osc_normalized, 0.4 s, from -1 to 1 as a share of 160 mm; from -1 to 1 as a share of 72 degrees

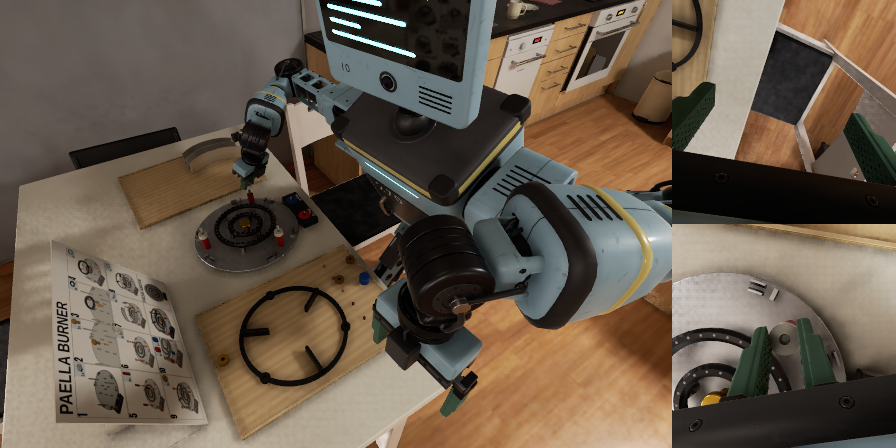R 326 -476 104, 13 -36 -92, -94 -34 0, 23. L 465 336 354, 0 0 -100, 0 100 0, 110. Base. Camera 666 440 815, -44 -57 -70, -79 62 -1

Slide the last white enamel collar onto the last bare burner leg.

[0.000, 0.000, -0.064, 0.000, 0.000, 0.000, 0.99, 0.000, 0.000, 0.000, 0.000, 0.000, 0.000, -1.00, 0.000, 0.000, 0.000]
